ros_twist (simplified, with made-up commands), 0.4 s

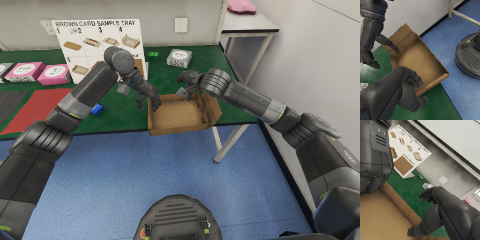R 609 -81 109, 30 11 -95, 89 33 32, 84, tips 15 -3 125, 21 96 125, 4 96 125, -13 97 122, -27 96 107. L 533 89 83, -3 29 -96, -6 95 29, 30, tips 15 -24 124, 21 -70 125, 4 -70 125, -12 -70 121, -28 -72 109. Base. Head -6 46. Camera 150 -8 530, 57 -7 -82, -10 -99 2

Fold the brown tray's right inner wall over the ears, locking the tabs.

right_twist: {linear: {x: -0.019, y: -0.044, z: 0.049}, angular: {x: 0.04, y: -0.03, z: 0.38}}
right_gripper: {position: 0.079}
right_thumb: {thumb_x: 0.000, thumb_y: 0.004, thumb_z: 0.000}
right_index: {index_x: 0.000, index_y: -0.007, index_z: 0.000}
right_middle: {middle_x: 0.000, middle_y: -0.006, middle_z: 0.000}
right_ring: {ring_x: 0.000, ring_y: -0.004, ring_z: 0.000}
right_little: {little_x: 0.000, little_y: -0.008, little_z: 0.001}
left_twist: {linear: {x: 0.004, y: -0.031, z: 0.015}, angular: {x: -0.10, y: -0.01, z: -0.02}}
left_gripper: {position: 0.030}
left_thumb: {thumb_x: 0.000, thumb_y: 0.000, thumb_z: 0.000}
left_index: {index_x: 0.000, index_y: 0.000, index_z: 0.000}
left_middle: {middle_x: 0.000, middle_y: 0.000, middle_z: 0.000}
left_ring: {ring_x: 0.000, ring_y: 0.000, ring_z: 0.000}
left_little: {little_x: 0.000, little_y: 0.000, little_z: 0.000}
cmd_vel: {linear: {x: 0.000, y: 0.000}, angular: {z: 0.000}}
head: {pan: 0.00, tilt: 0.00}
